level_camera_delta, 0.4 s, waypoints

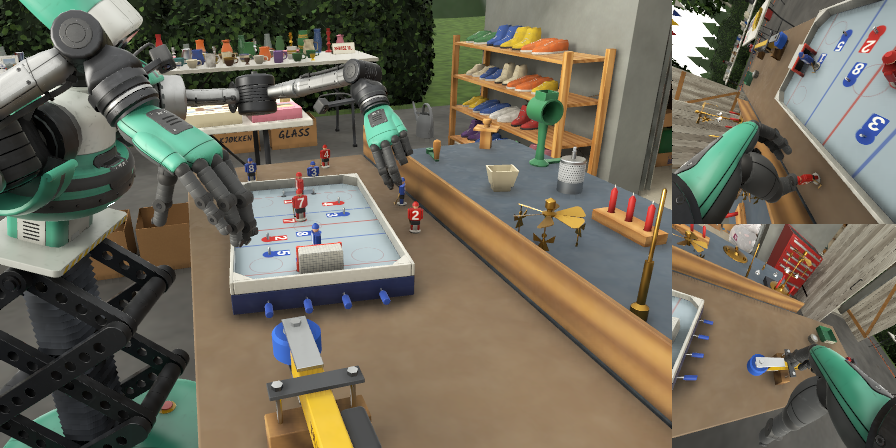R -160 240 580, 0 100 0, 94 0 -35, 96, tips 15 -12 123, 21 106 124, 4 106 125, -13 107 122, -28 104 102. L 101 348 1041, 35 94 -1, 1 0 100, 28, tips 15 -25 124, 24 -69 126, 6 -68 125, -10 -40 66, -21 -39 60. Base. Camera 468, -1 39 92, 100 3 0

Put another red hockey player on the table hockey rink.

R500500500 L544520503500512489500t500501500i500500500m500500500r500500499l500500500 B500500500
